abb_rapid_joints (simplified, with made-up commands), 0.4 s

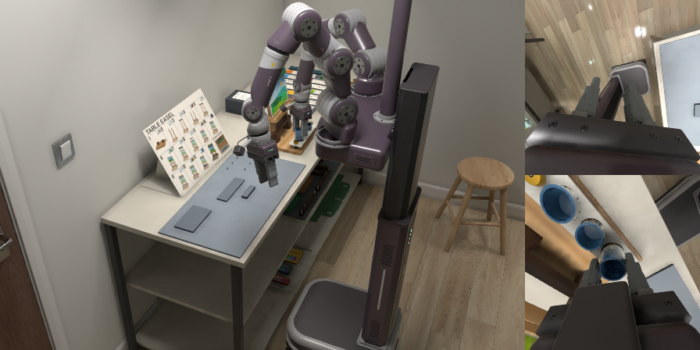R joints 30 47 58 60 0 14 89, 378 -369 885, 1 0 -100, -87 49 -1, 41. L joints 47 9 20 127 -27 33 -142, 192 411 1160, -25 9 -96, 84 -47 -27, 40. Torso joints 906. Base. Camera -356 1689 2112, 34 -76 -56, -91 -41 0
T_ROB_R: MoveAbsJ [29.7,47.1,58.3,59.9,0.5,14.3,89.2], v10, fine, tool0;
T_ROB_R: g_MoveTo 41.3;
T_ROB_L: MoveAbsJ [47.1,9.3,19.7,126.9,-26.9,33.2,-142.4], v10, fine, tool0;
T_ROB_L: g_MoveTo 40.0;
Set_torso [906.1];
Set_base [0.0,0.0,0.0];

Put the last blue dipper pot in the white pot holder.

T_ROB_R: MoveAbsJ [29.7,49.0,57.9,58.7,0.5,14.0,89.2], v30, fine, tool0;
T_ROB_R: g_MoveTo 38.4;
Set_base [0.0,-0.1,0.0];
